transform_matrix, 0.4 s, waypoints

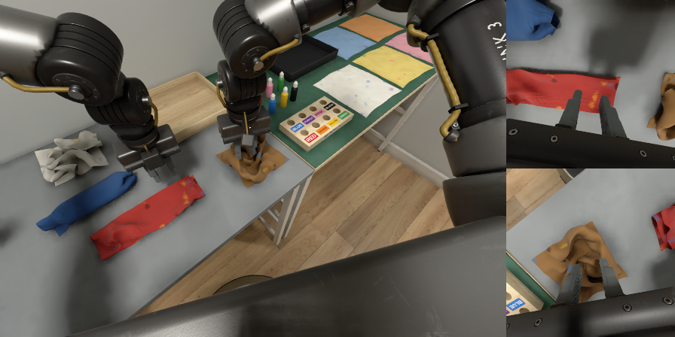R 468 -84 87, 0 0 -100, -11 99 0, 28. L 447 122 89, 0 0 -100, 28 -96 0, 28. Base. Head -14 55. Camera 121 -19 514, 55 -14 -82, -24 -97 0
right matrix: -0.994 -0.107 -0.002 0.468 -0.107 0.994 0.001 -0.084 0.001 0.001 -1.000 0.087; gripper: 0.028
left matrix: 0.960 0.280 -0.004 0.447 0.280 -0.960 0.003 0.122 -0.003 -0.004 -1.000 0.089; gripper: 0.028
base: 0.000 0.000 0.000
head: -0.244 0.961

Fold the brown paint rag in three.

right matrix: -0.994 -0.107 -0.001 0.468 -0.107 0.994 -0.002 -0.082 0.001 -0.002 -1.000 0.087
left matrix: 0.958 0.288 -0.005 0.446 0.288 -0.958 0.004 0.125 -0.003 -0.005 -1.000 0.089
base: 0.002 0.000 -0.022
